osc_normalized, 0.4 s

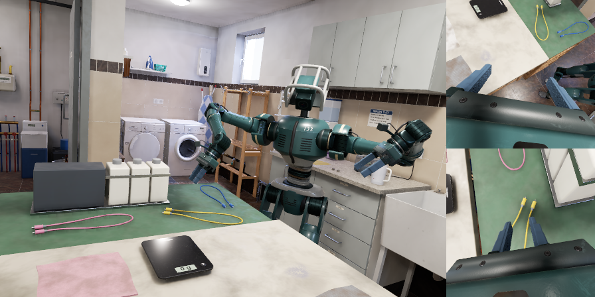R 609 -263 1019, 49 -30 -82, -50 -86 2, 34. L 535 381 1196, 23 -66 -72, -95 -32 -1, 110. Base. Camera 1670 503 1405, -84 -50 -18, -53 84 10

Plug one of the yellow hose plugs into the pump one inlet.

[0.116, -0.179, -0.208, -0.077, -0.089, -0.653, 0.37, 0.000, 0.000, 0.000, 0.000, 0.000, 0.000, -1.00, 0.000, 0.000, 0.000]
